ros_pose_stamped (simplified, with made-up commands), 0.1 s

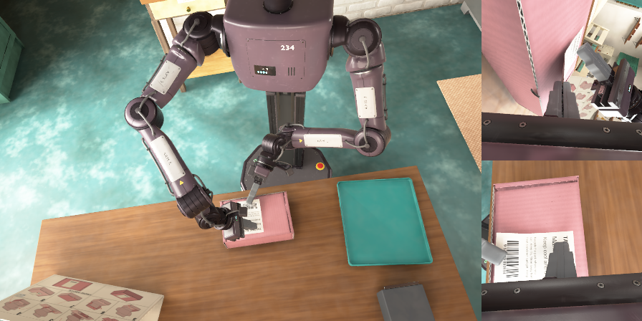R 523 -45 94, -16 55 -82, 96 28 0, 0. L 434 -67 94, 88 -30 -36, 41 11 91, 0. Base. Camera 854 113 1207, -45 -19 -88, -16 98 -12
right_pose: {position: {x: 0.5228, y: -0.0445, z: 0.0937}, orientation: {x: -0.574, y: -0.762, z: -0.180, w: 0.241}}
right_gripper: {position: 0.0000}
left_pose: {position: {x: 0.4341, y: -0.0674, z: 0.0936}, orientation: {x: 0.608, y: 0.557, z: 0.270, w: 0.497}}
left_gripper: {position: 0.0001}
base: {forward: 0.0000, left: 0.0000, turn_left: 0.000}

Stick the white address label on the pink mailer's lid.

right_pose: {position: {x: 0.5228, y: -0.0454, z: 0.0841}, orientation: {x: -0.574, y: -0.762, z: -0.180, w: 0.240}}
left_pose: {position: {x: 0.4342, y: -0.0675, z: 0.0938}, orientation: {x: 0.608, y: 0.557, z: 0.270, w: 0.497}}
left_gripper: {position: 0.0002}
base: {forward: -0.0001, left: 0.0002, turn_left: 0.000}
